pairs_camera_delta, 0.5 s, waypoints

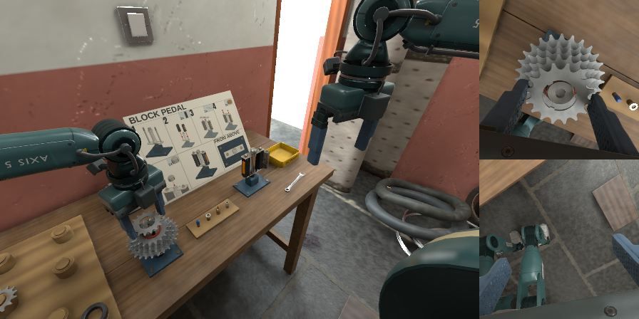R 187 -18 390, 0 83 56, 91 -23 34, 110. L -209 139 467, -1 82 57, 54 -47 69, 66. Base. Camera 508, 0 -83 -56

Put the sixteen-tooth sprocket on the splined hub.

R: position x=+0 y=+0 z=+0 | L: position x=+2 y=+5 z=+3 rotation rx=+0.1 ry=+0.2 rz=-0.1 grip=-10 | base forward=+0 left=+0 turn_left=+0.0
